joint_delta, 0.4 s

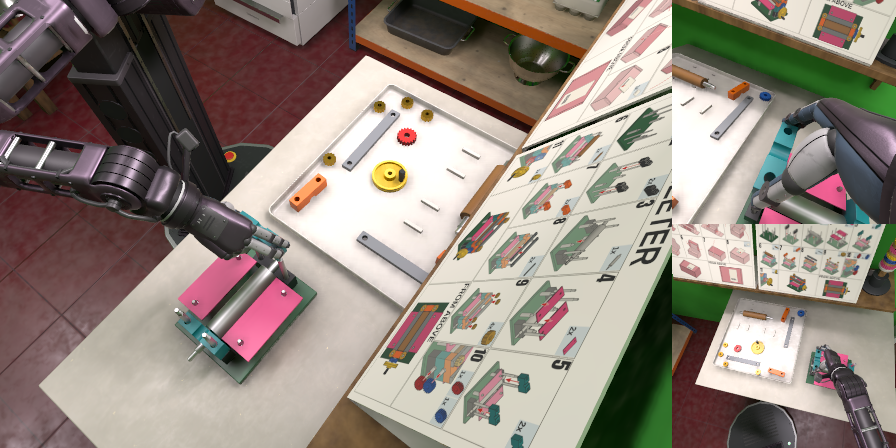R joints 104 126 -107 121 81 -45 36, 303 -453 188, 22 36 -90, 85 -52 0, 81, tips 12 -6 104, 20 88 105, 5 87 105, -8 36 47, -18 35 43. Torso joints 669. Base. Camera 489 -757 802, -10 47 -88, 99 13 -4

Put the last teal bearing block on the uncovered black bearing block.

R504500460489490536506486t501518503i500490503m500491501r500499501l500500500 B500500500
